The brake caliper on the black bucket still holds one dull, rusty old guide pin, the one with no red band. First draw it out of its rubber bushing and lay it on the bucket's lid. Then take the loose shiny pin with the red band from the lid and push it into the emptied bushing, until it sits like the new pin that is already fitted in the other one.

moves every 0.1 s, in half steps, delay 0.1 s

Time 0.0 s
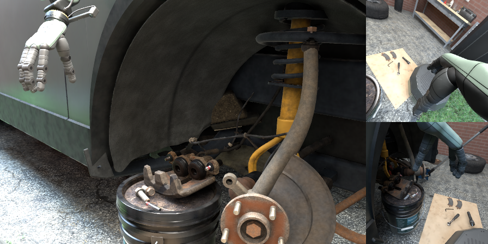C514 R414533498511599498465502406115t519487648i527625649m505626650r484626645e362440472

hold
Rm500498500
Ri497500500m500477498r500488501
Ri495500500m501448482r500451492
Ri493500499m502436455r502430465
Rm502454450r503441438
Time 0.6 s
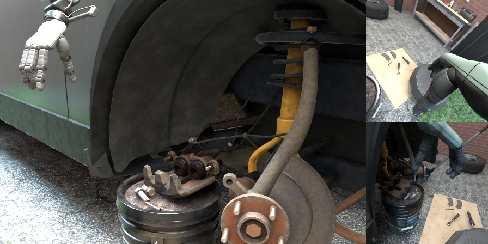C514 R414533498511599498465502406098t519487648i523624649m506585639r483591643e362440472

Rm502481465r503473445
hold
Rm500498492r500500491
Ri500501500m500500494
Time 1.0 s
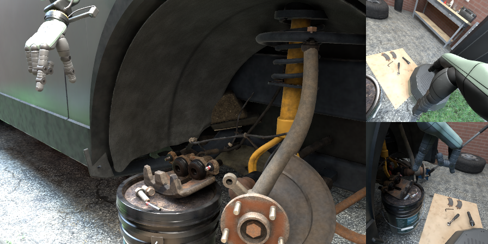C514 R414533498511599498465502406081t520487647i520621650m508553595r486548582e362440472

R504500499501496498500t500503501i500497500m500500496
R511500500503490497500t500507501i500494500
R519498501506484496500t500510501i500491500
R526498499507478494500t500511500i500490500
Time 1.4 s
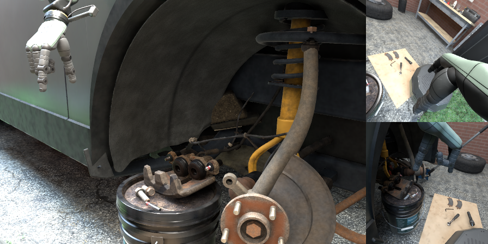C514 R416533498512599500470504405073t520492649i520615650m508553590r487548580e362440471

R532498499507474492500t500510500i500490500
R537498499508470490500t500510500i500490498
R539498499510468489500t500510500i500490492
R537498499510468489500t500510495i501490486
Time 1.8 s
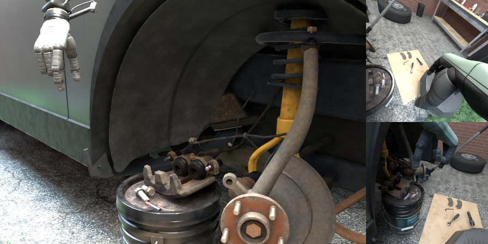C514 R423533498517598509491511401052t520505649i520602649m508553590r487548580e358442466

R539498499510468489500t501511488i502491483
R539498499510468489500t501510484i502491489
R539498499510468489500t501507487i501491495
R539498499509468488500t501507491i501490499
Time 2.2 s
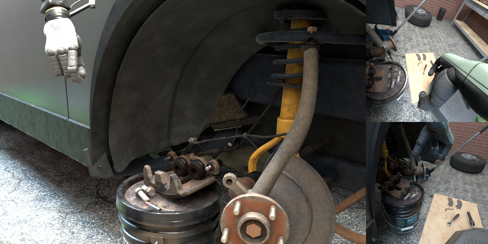C514 R432532498521595522516518403031t521520635i522588631m508553590r487548580e353443460

R539498499509468488500t501508496i501489500
R540498500511468487500t501510498i502489500
R539500499510468489500i501495500
R539498499510468489500t500506500i500495500
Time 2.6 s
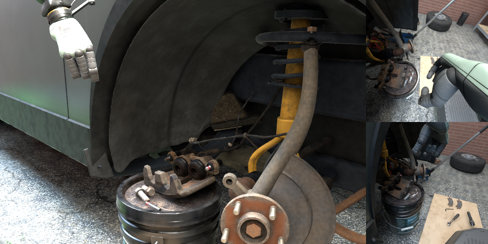C514 R440532499521592534541523412015t522530629i524575631m508552590r487548580e349444455

R537498499510472489500t500506500i500497500
R532498499508474490500t500508500
R528500500507478492500t500501498i501496498m500500499
R520500499507486494500t501509495i502488494m500500497r500501497
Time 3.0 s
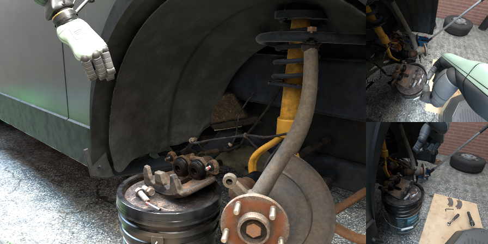C514 R448531499519588544561524425005t522538629i524572631m508552590r487548580e347444453

R511500500503492497500t500499500i500501500m500500501r500501500
Rt500501501i499504502m500500501r500500501
Rt499499501i499503502
Rt500501501i500502501
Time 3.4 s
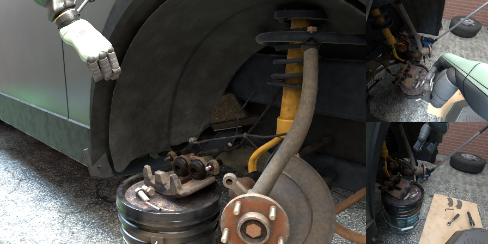C514 R450531499518586547566525429002t523540628i524570630m508552589r487549579e347444452

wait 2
R503500499
Re496508499
hold
R500500500e493518495
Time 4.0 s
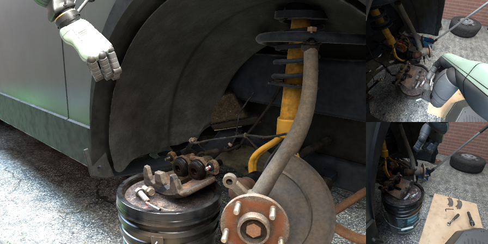C514 R450530499518586547566525429002t523541629i525571631m508552589r487548580e346445452

Re491522495
Re491524495
Re493524495
Re491528495
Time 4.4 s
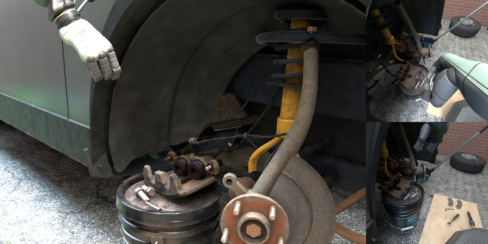C514 R450530499519586547565525428002t523541629i525571631m508552589r487548580e345449451

Re491532495
Re491534495
Re491536495
Re493538495
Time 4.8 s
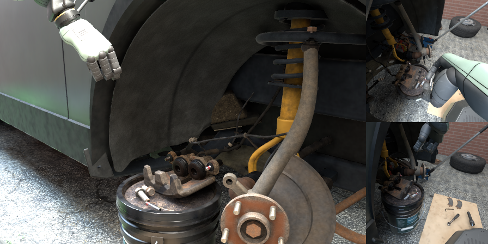C514 R450530499519586547565525429002t523541629i525571631m508552589r487548580e343456450

Re493540495
Re495540496
Re495540496
Re496540499
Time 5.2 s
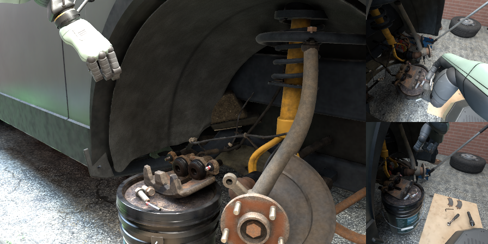C514 R450530499519586547565525428002t523541629i525571631m508552589r487548580e342465450

Re496540499
Re498540499
Re498540499
Re500540500
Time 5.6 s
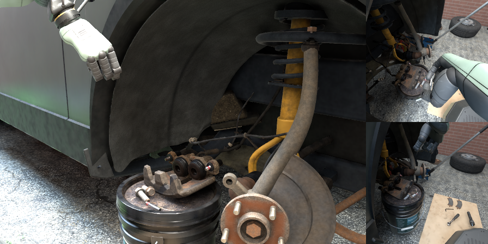C514 R450530499519586547565525428002t523541629i525571631m508552589r487548580e341473449

Re500540500
Re502540501
Re504540501
Re504540501
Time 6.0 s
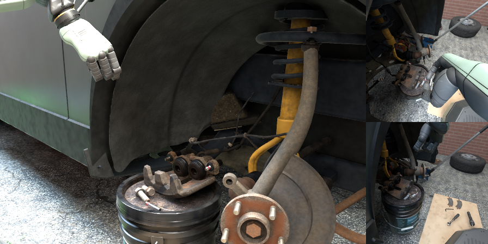C514 R450530499519586547565525428002t523541629i525571631m508552589r487548580e341482449

Re506540502
Re505540504
Re507540505
Re507540505
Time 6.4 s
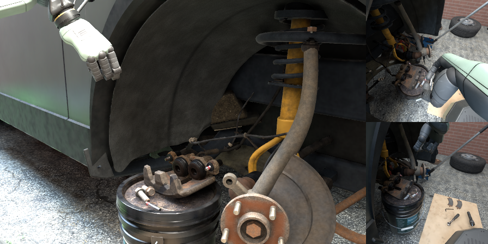C514 R450530499519586547565525428002t523541629i525571631m508552589r487548580e343491450

Re507538505
Re505530504
Re505522504
R502502501e504518501
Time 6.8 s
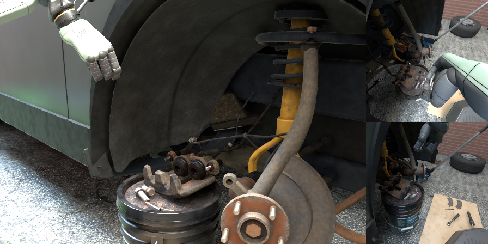C514 R450530499519586547565525428002t523541629i525571631m508552589r487548580e344499451

Re504516501
hold
Re502508501
hold
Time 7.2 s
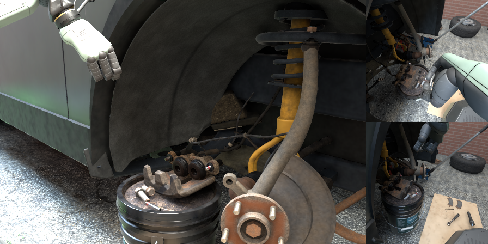C514 R450530499519586547565525429002t523541629i525571631m508552589r487548580e345502451

R500502500
hold
hold
R500506500
R500512500e498512499
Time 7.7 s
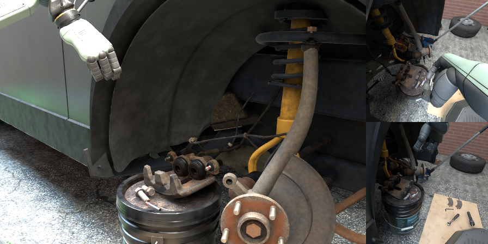C514 R450530499518586547565525429002t523541629i525571631m508552589r487548580e345503452

R502522501e500526500
R502534501e500536500
R502544501e498540499
R500552500e494542498
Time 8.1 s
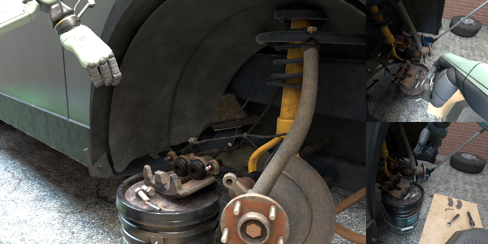C514 R450535499519586547565525429002t523541629i525571631m508552589r487548580e345508452

R500550500e496542499
R502544501e498542499
R502540501e500540500
R500540500e498540499
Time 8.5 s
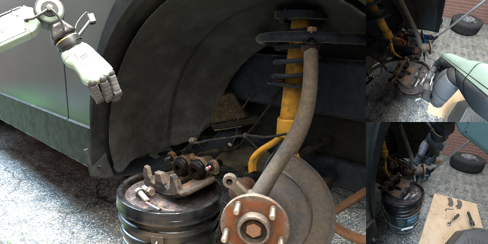C514 R450546499518586547565525429002t523541629i525571631m508552589r487548580e345517451

R500542500e498540499
R502540501e500540500
R503538499e500540500
R501540498e498540499
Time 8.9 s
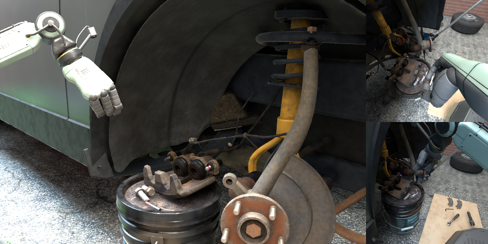C514 R450555499519586547565525429002t523541629i525571631m508552589r487548580e345526451

R500542500e498540499
R500540500e498540499
R500538500e500540500
R502538501e500540500
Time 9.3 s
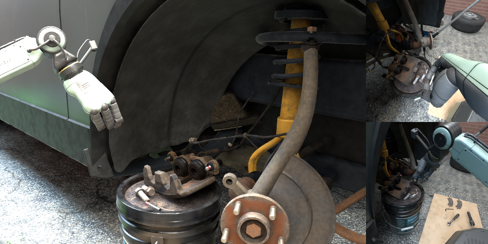C514 R450564499519586547565525429002t523541629i525571631m508552589r487548580e345535451

R502540501e500540500
R500540500e498540499
R500538500e500540500
R502530501e502540501
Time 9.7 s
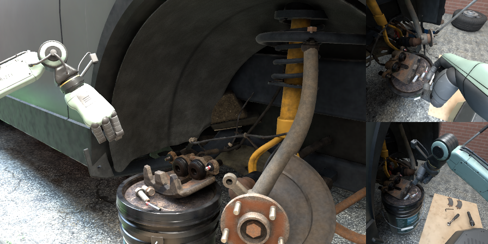C514 R450573499518586547565525429002t523541629i525571631m508552589r487548580e345544451

R502518501e502530501
hold
hold
hold
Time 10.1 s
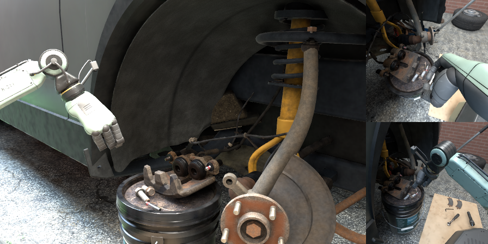C514 R450577499519586547565525429002t523541629i525571631m508552589r487548580e345550452

hold
R504504501
R517508513
R535512526
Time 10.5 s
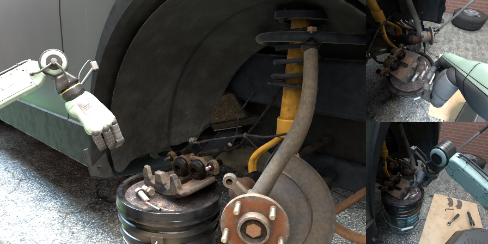C514 R450577499519586547565525429002t523541629i525571631m508552589r487548580e346549452

R554518539
R567524550
R572530560
R572534565
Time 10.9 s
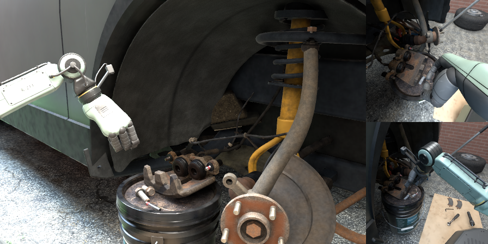C514 R459580506518586547565525429002t523541629i525571631m508552589r487548580e356548458

R564536564
R555536559
R540532547
R528524534501500498500
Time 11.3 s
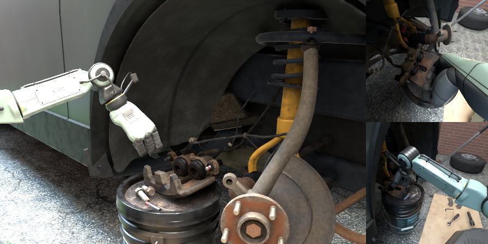C514 R476588521518587547565525429002t523541629i525571631m508552589r487548580e370544468

R515512518
hold
hold
hold
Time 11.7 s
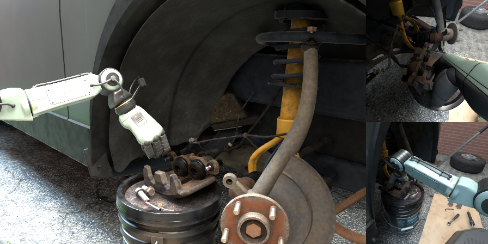C514 R480591525519586547566525429002t523541629i525571631m508552589r487548580e374542471

hold
R503518503490500492500
R505532508480500484500
R505540515475500480500
